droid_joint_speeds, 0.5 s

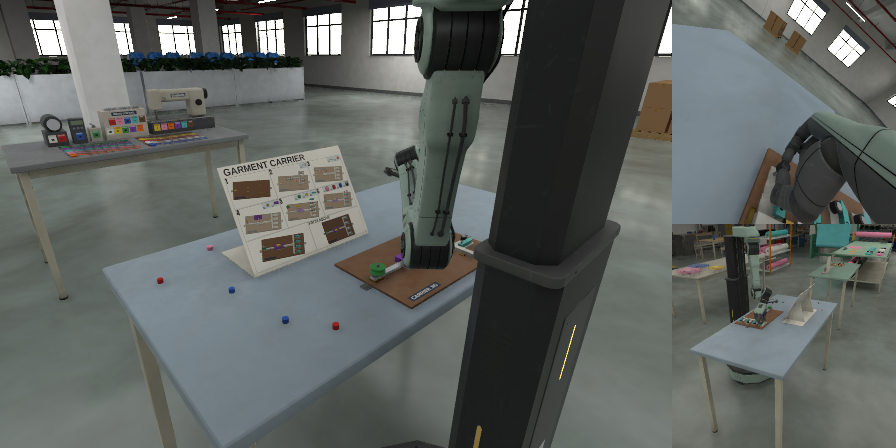R joints 44 5 109 -30 -87 46, 373 -416 886, 0 -4 -100, -10 -99 4, 4, tips 22 39 128, 25 70 130, 8 53 76, -13 51 68. Torso joints 691. Base. Camera -301 604 1387, 68 -62 -40, -67 -74 0

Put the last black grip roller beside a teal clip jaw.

[0.01, -0.02, -0.06, 0.00, 0.07, 0.03, 1.00, 0.000, 0.000, 0.000, 0.000, 0.000, 0.000, 0.000, 0.000, 0.000, 0.000, 0.000, 0.000, 0.000, 0.000, 0.000, 0.000]
